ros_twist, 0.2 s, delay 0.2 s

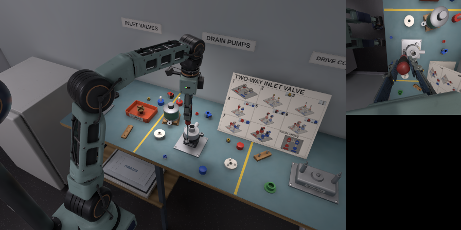R 481 -136 249, -2 2 -100, 96 28 -1, 33. Base. Camera -159 -410 868, 65 35 -68, 46 -89 -2

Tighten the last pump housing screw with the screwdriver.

twist: {linear: {x: -0.002, y: -0.006, z: 0.000}, angular: {x: 0.00, y: 0.00, z: 2.10}}
gripper: {position: 0.000}
cmd_vel: {linear: {x: 0.000, y: 0.000}, angular: {z: 0.00}}
